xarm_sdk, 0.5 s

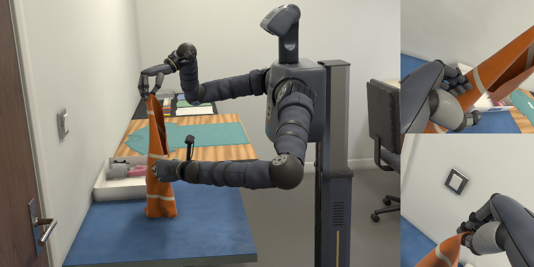R 559 51 438, 31 27 -91, 89 26 37, 0, tips 14 39 125, 23 49 125, 4 49 126, -13 47 121, -28 49 109. L 492 129 215, -3 -97 -23, -100 3 1, 37, tips 15 -21 125, 21 -73 126, 4 -73 125, -12 -74 122, -28 -76 109. Base. Camera 372 1731 748, 0 -97 -26, -100 1 -6
right.set_servo_cartesian([558.7, 51.3, 437.9, 157.7, -9.4, 109.9])
right.set_gripper_position(0)
right.move_thumb(13.6, 38.8, 124.7)
right.move_index(22.9, 48.5, 125.1)
right.move_middle(4.1, 48.6, 126.3)
right.move_ring(-12.7, 46.7, 121.4)
right.move_little(-27.9, 49.3, 109.2)
left.set_servo_cartesian([492.2, 129.0, 215.2, 178.5, -77.0, -90.4])
left.set_gripper_position(329)
left.move_thumb(15.4, -20.9, 124.7)
left.move_index(20.9, -72.8, 125.7)
left.move_middle(4.2, -73.1, 125.2)
left.move_ring(-12.2, -74.0, 121.9)
left.move_little(-27.7, -76.3, 109.1)
base.move(0.0, 0.0, 0.0)

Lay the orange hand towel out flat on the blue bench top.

right.set_gripper_position(3)
right.move_thumb(16.9, 58.2, 117.4)
right.move_index(20.3, 38.8, 121.6)
right.move_middle(4.7, 42.1, 122.7)
right.move_ring(-12.7, 47.4, 121.4)
left.set_servo_cartesian([481.1, 105.6, 227.7, 181.2, -77.2, -82.6])
left.set_gripper_position(330)
left.move_thumb(15.5, -20.6, 124.7)
left.move_index(20.9, -72.3, 124.9)
left.move_middle(4.2, -73.5, 126.0)
left.move_ring(-12.2, -73.8, 121.9)
left.move_little(-27.7, -76.1, 109.1)
